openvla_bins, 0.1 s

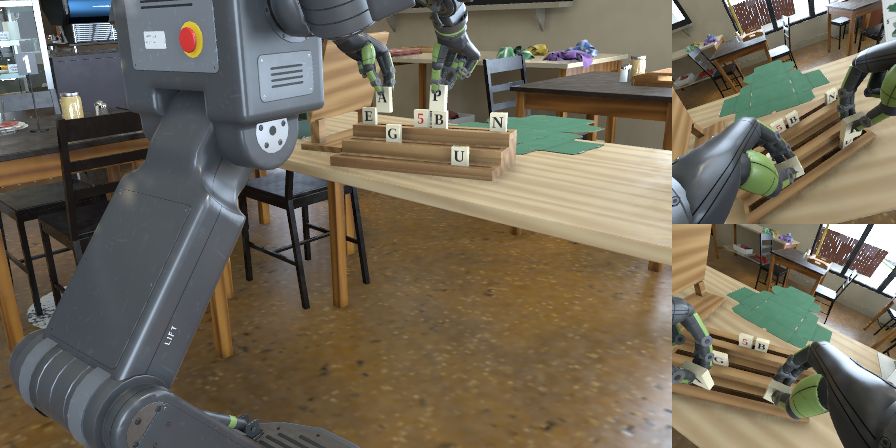R 212 -283 1307, -22 83 52, 65 -27 71, 7, tips 15 36 125, 24 58 125, 7 58 126, -10 41 56, -22 41 51. L 103 -293 1375, 30 95 8, -65 27 -71, 7, tips 15 -35 124, 23 -56 125, 6 -57 125, -10 -41 57, -22 -41 51. Base. Camera 1127, -4 -95 -32

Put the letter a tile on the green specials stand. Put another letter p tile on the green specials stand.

111 130 123 128 134 130 0 128 128 128 128 128 128 128 128 128 128 128 128 128 128 128 114 127 130 128 134 130 0 128 128 128 128 128 128 128 128 128 128 128 128 128 128 128 128 128 128
